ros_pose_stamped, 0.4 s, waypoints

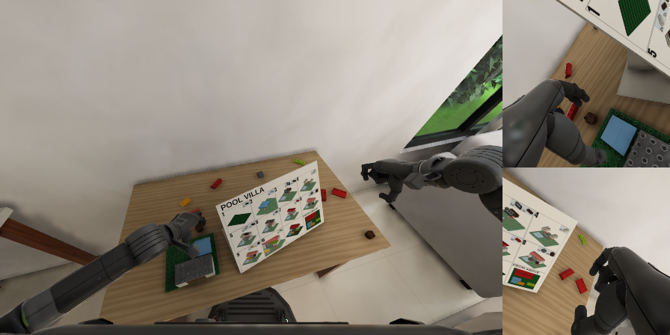R 370 -369 311, 1 1 -100, 97 26 1, 32, tips 15 14 108, 15 80 110, 6 43 74, -10 40 66, -21 39 59. L 301 199 129, 0 0 -100, -97 26 0, 79, tips 15 1 124, 24 -94 126, 6 -94 125, -10 -40 66, -21 -39 60. Base. Head 0 47. Camera 68 -1 728, 68 0 -73, 0 -100 0
right_pose: {position: {x: 0.3700, y: -0.3694, z: 0.3108}, orientation: {x: -0.609, y: -0.793, z: -0.005, w: 0.000}}
right_gripper: {position: 0.0324}
right_thumb: {thumb_x: 0.0153, thumb_y: 0.0141, thumb_z: 0.1083}
right_index: {index_x: 0.0154, index_y: 0.0795, index_z: 0.1096}
right_middle: {middle_x: 0.0062, middle_y: 0.0434, middle_z: 0.0744}
right_ring: {ring_x: -0.0097, ring_y: 0.0403, ring_z: 0.0661}
right_little: {little_x: -0.0211, little_y: 0.0394, little_z: 0.0591}
left_pose: {position: {x: 0.3007, y: 0.1987, z: 0.1293}, orientation: {x: -0.609, y: 0.793, z: 0.000, w: 0.000}}
left_gripper: {position: 0.0794}
left_thumb: {thumb_x: 0.0149, thumb_y: 0.0005, thumb_z: 0.1243}
left_index: {index_x: 0.0242, index_y: -0.0937, index_z: 0.1257}
left_middle: {middle_x: 0.0063, middle_y: -0.0940, middle_z: 0.1251}
left_ring: {ring_x: -0.0100, ring_y: -0.0399, ring_z: 0.0659}
left_little: {little_x: -0.0211, little_y: -0.0394, little_z: 0.0598}
base: {forward: 0.0000, left: 0.0000, turn_left: 0.000}
head: {pan: 0.000, tilt: 0.820}

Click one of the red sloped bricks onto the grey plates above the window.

right_pose: {position: {x: 0.3716, y: -0.3696, z: 0.3102}, orientation: {x: -0.609, y: -0.793, z: -0.004, w: 0.001}}
right_gripper: {position: 0.0325}
right_index: {index_x: 0.0153, index_y: 0.0794, index_z: 0.1095}
right_middle: {middle_x: 0.0062, middle_y: 0.0427, middle_z: 0.0731}
right_ring: {ring_x: -0.0098, ring_y: 0.0404, ring_z: 0.0662}
right_little: {little_x: -0.0209, little_y: 0.0393, little_z: 0.0599}
left_pose: {position: {x: 0.3166, y: 0.2053, z: 0.1381}, orientation: {x: -0.573, y: 0.820, z: 0.001, w: 0.001}}
left_gripper: {position: 0.0796}
left_thumb: {thumb_x: 0.0150, thumb_y: 0.0006, thumb_z: 0.1243}
left_index: {index_x: 0.0242, index_y: -0.0929, index_z: 0.1257}
left_middle: {middle_x: 0.0063, middle_y: -0.0942, middle_z: 0.1251}
left_ring: {ring_x: -0.0100, ring_y: -0.0399, ring_z: 0.0658}
left_little: {little_x: -0.0216, little_y: -0.0393, little_z: 0.0593}
base: {forward: 0.0002, left: -0.0001, turn_left: 0.000}
